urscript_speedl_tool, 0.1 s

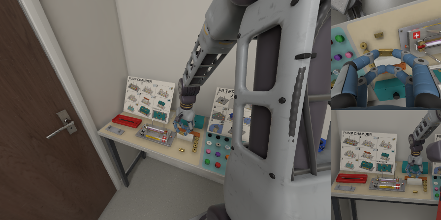R 99 426 458, 0 100 1, -83 0 56, 25, tips 18 -20 146, 18 21 147, -18 6 142, -18 -6 142. Base. Head -18 33. Camera 541, 0 54 84, 100 0 0

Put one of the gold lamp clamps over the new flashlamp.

speedl(in_tool([0.034, 0.112, -0.029, 0.01, -0.01, 1.68]), a=5)
rq_move(233)
set_thumb([0.000, 0.000, 0.000])
set_index([0.000, 0.000, 0.000])
set_middle([0.000, 0.000, 0.000])
set_ring([0.000, 0.000, 0.000])
set_base([0.000, 0.000, 0.00])
set_head([0.00, 0.00])
